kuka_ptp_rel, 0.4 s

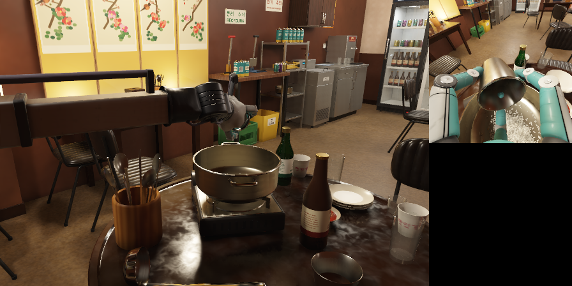R joints -73 207 226 60 -47 55, 204 1041 290, -41 84 -36, 83 18 -52, 54, tips 0 -39 146, 27 18 145, -28 17 145. Torso joints 645. Camera 821 360 513, -69 66 -31, 69 73 0

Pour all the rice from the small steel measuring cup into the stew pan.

PTP_REL {A1 -0.56, A2 -9.2, A3 -9.5, A4 -10.94, A5 3.92, A6 -6.62}
GRIP(39.3)
SET_torso({t1 2.0})
